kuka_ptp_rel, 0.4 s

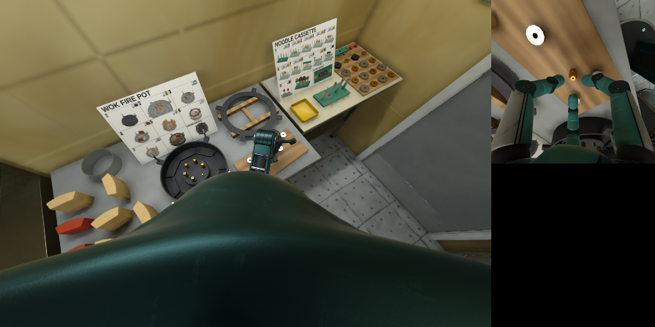R joints 13 6 109 -12 -77 -163, 457 -106 80, 0 0 -100, -86 51 0, 33, tips 0 -25 152, 22 13 152, -22 12 152. Torso joints 730. Base. Camera 90 -1 802, 41 -1 -91, -2 -100 0

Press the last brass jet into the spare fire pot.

PTP_REL {A1 -0.16, A2 -0.43, A3 -1.27, A4 -0.19, A5 1.64, A6 0.51}
GRIP(33.6)
